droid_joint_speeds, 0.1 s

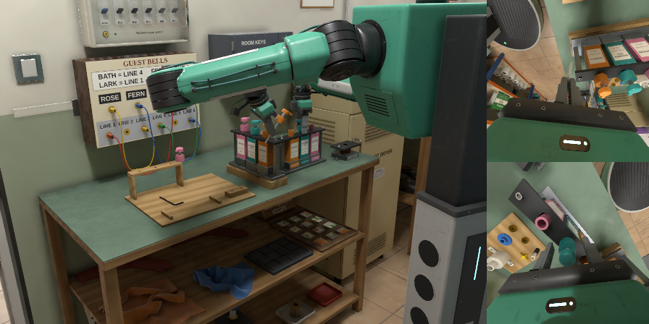R joints 57 3 -56 68 -133 103 150, 664 11 160, -1 -1 -100, -98 19 1, 58. L joints 58 68 -71 126 -96 63 142, 467 233 219, 11 -43 -89, 99 1 12, 5. Torso joints 751. Base. Camera -809 821 594, 88 -33 -32, -36 -93 -2

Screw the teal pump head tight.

[0.08, 0.03, -0.13, -0.02, 0.12, -0.06, -0.62, 0.47, 0.00, 0.00, 0.00, 0.00, 0.00, 0.00, 0.00, 1.00, 0.001, 0.000, 0.000, 0.00]
